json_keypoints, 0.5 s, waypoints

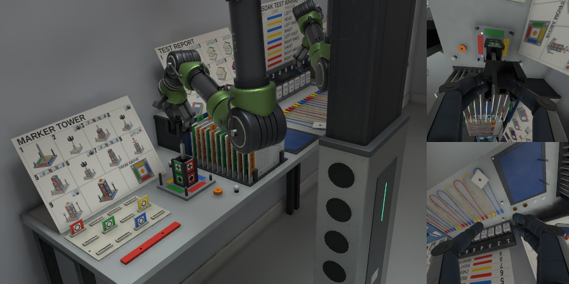R 329 -517 263, 29 -11 -95, 34 94 0, 50, tips 0 -34 145, 12 33 146, -12 33 146. L 435 77 214, 9 -22 -97, 100 3 9, 28, tips 0 23 145, 12 -23 146, -12 -23 147. Base. Camera -462 914 715, 61 -67 -43, -76 -65 -6
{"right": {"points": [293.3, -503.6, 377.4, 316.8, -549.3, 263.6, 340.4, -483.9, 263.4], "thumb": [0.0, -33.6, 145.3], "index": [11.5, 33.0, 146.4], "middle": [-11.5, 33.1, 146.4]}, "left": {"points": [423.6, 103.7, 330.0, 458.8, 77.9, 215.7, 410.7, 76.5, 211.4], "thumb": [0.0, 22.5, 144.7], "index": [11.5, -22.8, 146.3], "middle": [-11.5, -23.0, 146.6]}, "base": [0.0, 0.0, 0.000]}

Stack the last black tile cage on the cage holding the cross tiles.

{"right": {"points": [294.0, -503.8, 377.2, 317.4, -549.4, 263.3, 341.0, -484.2, 263.2], "thumb": [0.0, -33.5, 145.4], "index": [11.5, 33.1, 146.3], "middle": [-11.5, 32.9, 146.4]}, "left": {"points": [410.5, 107.3, 317.7, 437.7, 82.5, 202.2, 404.4, 82.0, 199.4], "thumb": [0.0, 16.8, 143.1], "index": [11.5, -18.1, 145.2], "middle": [-11.5, -17.7, 145.4]}, "base": [-0.1, 0.1, 0.000]}
